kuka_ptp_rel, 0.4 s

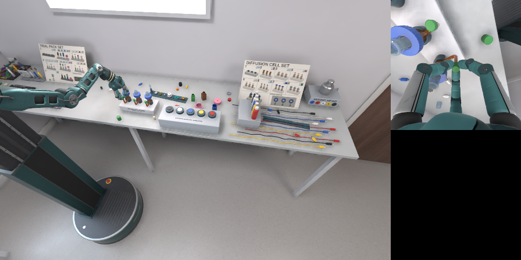R joints -88 40 55 -34 -73 -120, 156 548 129, 0 0 -100, -85 -53 0, 10, tips 0 -14 152, 11 7 152, -11 6 152. Torso joints 835. Base. Camera 888 -295 986, -16 60 -79, 98 21 -3

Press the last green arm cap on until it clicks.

PTP_REL {A1 0.05, A2 0.16, A3 -2.18, A4 -0.35, A5 1.72, A6 1.15}
GRIP(0.0)
SET_thumb({thumb_x 0.0, thumb_y 0.3, thumb_z -1.1})
